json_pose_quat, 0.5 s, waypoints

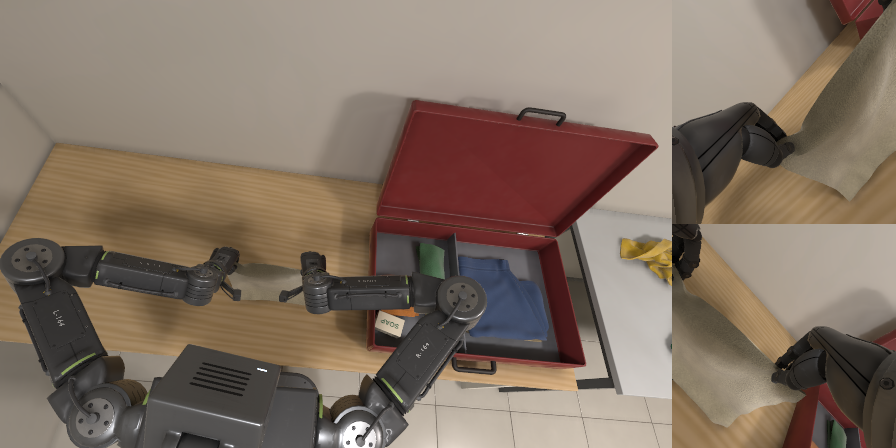R 432 -94 1041, 9 2 -100, 98 17 9, 0, tips 13 32 105, 19 43 106, 1 41 106, -11 38 103, -23 40 92. L 432 107 1009, 9 -1 -100, -98 17 -9, 0, tips 16 -39 102, 13 -51 105, 3 -48 105, -11 -44 102, -23 -45 92. Base. Camera 112 -88 1965, 45 -7 -89, 7 -99 12
{"right": {"position": [0.432, -0.094, 1.041], "rotation": [0.027, 0.643, 0.765, 0.036], "gripper": 0.000, "thumb": [0.013, 0.032, 0.105], "index": [0.019, 0.043, 0.106], "middle": [0.001, 0.041, 0.106], "ring": [-0.011, 0.038, 0.103], "little": [-0.023, 0.040, 0.092]}, "left": {"position": [0.432, 0.107, 1.009], "rotation": [0.029, -0.642, 0.766, -0.032], "gripper": 0.000, "thumb": [0.016, -0.039, 0.102], "index": [0.013, -0.051, 0.105], "middle": [0.003, -0.048, 0.105], "ring": [-0.011, -0.044, 0.102], "little": [-0.023, -0.045, 0.092]}, "base": [0.000, 0.000, 0.000]}

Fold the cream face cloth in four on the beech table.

{"right": {"position": [0.467, -0.094, 1.028], "rotation": [0.024, 0.643, 0.765, 0.031], "thumb": [0.018, 0.067, 0.086], "index": [0.015, 0.022, 0.095], "middle": [0.004, 0.031, 0.100]}, "left": {"position": [0.468, 0.107, 0.995], "rotation": [0.024, -0.641, 0.766, -0.030], "thumb": [0.017, -0.060, 0.089], "index": [0.016, -0.032, 0.098], "middle": [0.004, -0.040, 0.101]}}
